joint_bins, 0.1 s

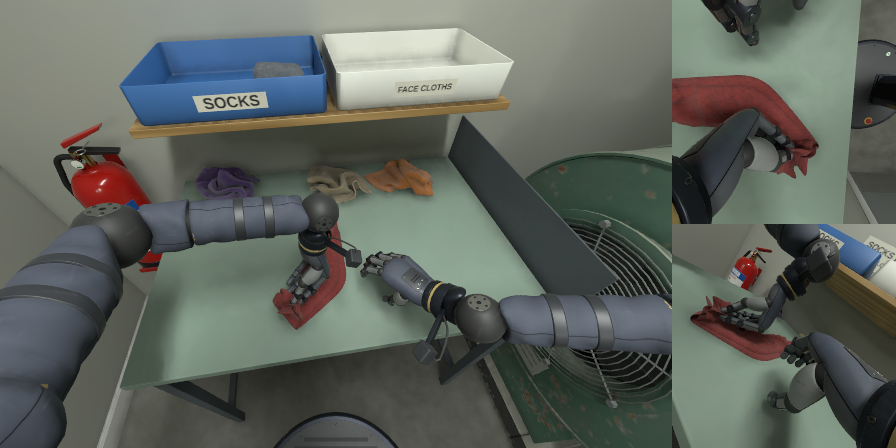R joints 63 60 -107 129 -24 -33 89, 425 -90 858, 34 31 -88, 65 60 47, 56, tips 15 11 124, 21 82 125, 4 82 125, -12 83 122, -27 85 109. L joints 73 20 -95 91 80 -94 26, 405 86 835, -53 58 -62, -42 45 79, 0, tips 15 -40 125, 22 -51 126, 3 -49 124, -13 -47 122, -28 -49 109. Torso joints 691. Base. Head 0 49. Camera 128 0 1400, 66 0 -75, 0 -100 0

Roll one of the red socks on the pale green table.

128 128 128 128 128 128 128 148 128 128 128 128 128 128 128 128 128 128 128 128 128 128 128 128 127 128 127 128 128 128 0 128 128 128 128 128 128 128 128 128 128 128 128 128 128 128 128 128 128 128 128 128
